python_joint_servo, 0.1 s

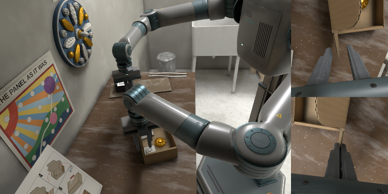R joints 79 34 -87 92 84 -81 -31, 649 -156 185, 1 12 -99, 100 -2 0, 2. L joints 72 32 -76 90 78 -88 -35, 654 144 184, 0 -12 -99, -100 1 0, 36. Torso joints 824. Base. Camera 709 668 820, -13 -78 -61, -97 24 -10
right.servo_j([1.372, 0.597, -1.516, 1.608, 1.459, -1.416, -0.545])
right.gripper.move(0.002)
left.servo_j([1.256, 0.552, -1.329, 1.574, 1.369, -1.538, -0.603])
left.gripper.move(0.036)
torso.move(0.824)
base.move(0.000, 0.000, 0.000)

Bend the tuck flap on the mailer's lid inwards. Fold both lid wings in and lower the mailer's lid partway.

right.servo_j([1.371, 0.598, -1.514, 1.608, 1.461, -1.414, -0.547])
right.gripper.move(0.000)
left.servo_j([1.256, 0.552, -1.329, 1.572, 1.370, -1.538, -0.604])
left.gripper.move(0.000)
